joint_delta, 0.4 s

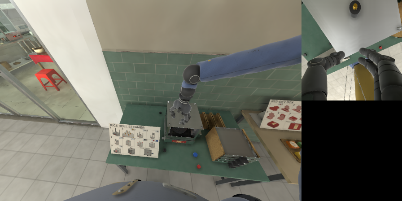R joints 108 36 -118 130 -68 0 -58, 568 -152 370, 0 0 -100, -53 -85 0, 40, tips 0 -32 177, 15 31 178, -15 30 178. Torso joints 900. Base. Camera 138 1 977, 70 7 -71, 10 -100 0

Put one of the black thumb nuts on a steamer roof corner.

R464464511544497457748501t500500500i500500500m500500500 B500500500
